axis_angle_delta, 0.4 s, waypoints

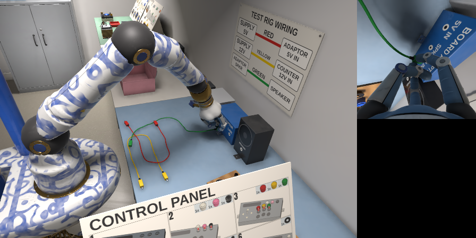R 645 106 70, 46 0 -89, 89 0 46, 15, tips 0 24 114, 11 1 142, -11 -1 142. Base. Camera 231 -552 669, 27 75 -60, 95 -31 4

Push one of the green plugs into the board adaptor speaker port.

position: 0.2 2.1 -1.2; rotation: -0.43 0.06 0.90 2.9; gripper: 1.8; thumb: 0.0 0.0 0.1; index: -2.4 -0.4 -1.6; middle: 2.5 -0.2 -1.6
base: 0.0 0.0 0.0
